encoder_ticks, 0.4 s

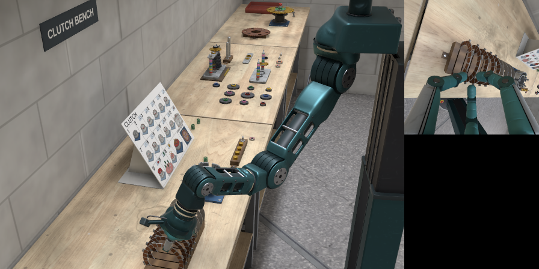R joints -47 42 71 -8 -87 141, 513 331 1014, 29 -45 -85, -29 -88 37, 22, tips 0 -19 152, 17 10 153, -17 10 153. Torso joints 760. Base. Camera 274 1362 1905, 13 -87 -47, -99 -13 -2
1513,2526,2859,1954,1057,3650,22,0,-19,152,17,10,153,-17,10,153,760,0,0,2048

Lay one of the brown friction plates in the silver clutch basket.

1515,2523,2825,1951,1093,3654,23,0,-19,153,17,10,153,-17,10,153,760,0,0,2048
